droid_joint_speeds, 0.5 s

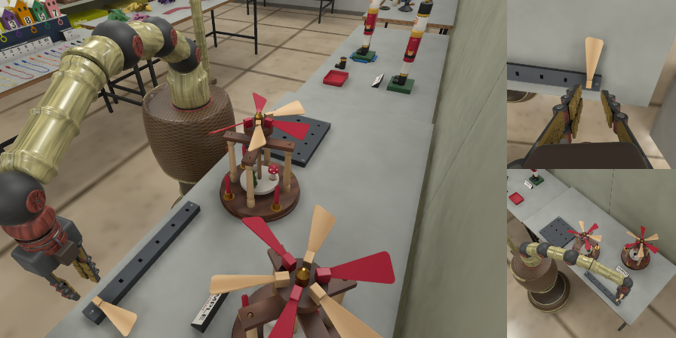R joints 68 56 10 41 -4 74 -77, 321 -761 132, -7 0 -100, 17 -98 -1, 34. Torso joints 194. Base. Camera 814 -846 726, -38 65 -66, 87 48 -3

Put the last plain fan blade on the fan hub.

[0.00, 0.08, 0.05, 0.00, 0.00, -0.12, 0.16, 0.74, 0.000, 0.000, 0.000, 0.000]
